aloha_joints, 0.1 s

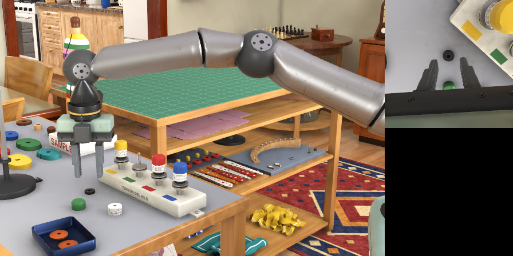R joints 7 63 47 48 -41 82 -79, 725 120 50, 0 0 -100, -97 -26 0, 35. Torso joints 393. Base. Camera 207 1084 465, 27 -92 -29, -96 -28 0
[0.123, 1.091, 0.814, 0.834, -0.710, 1.430, -1.382, 0.32, 0.393, 0.000, 0.000, 0.000]

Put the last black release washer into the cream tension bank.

[0.125, 1.093, 0.812, 0.843, -0.711, 1.419, -1.379, 0.32, 0.393, 0.000, 0.000, 0.000]
